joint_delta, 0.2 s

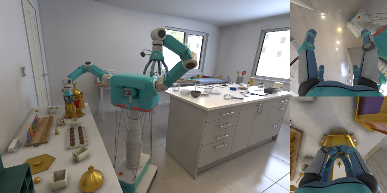R joints 78 126 -102 115 -79 65 56, 236 -596 113, -2 -1 -100, -56 83 0, 1, tips 0 -7 123, 7 0 123, 0 8 124, -9 0 122. L joints 138 77 -95 88 -50 114 -47, 377 318 483, 0 0 -100, 0 -100 0, 126, tips 0 73 123, 73 0 123, 0 -73 123, -73 0 123. Torso joints 416. Base. Camera 1187 588 577, -89 -37 -27, -39 92 4

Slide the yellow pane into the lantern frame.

R495494494498497489502499t501516489i476498482m504477485r519498488 B500500500
